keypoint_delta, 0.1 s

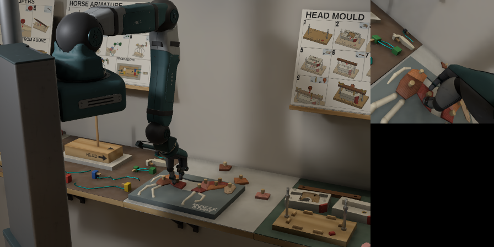R -41 778 1772, 0 100 4, 59 -3 81, 10, tips 15 29 124, 16 65 126, 6 43 72. Camera 820, -1 31 95, 100 2 0

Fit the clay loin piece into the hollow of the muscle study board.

R500497500503500504497500497t500500500i500500500m500500502
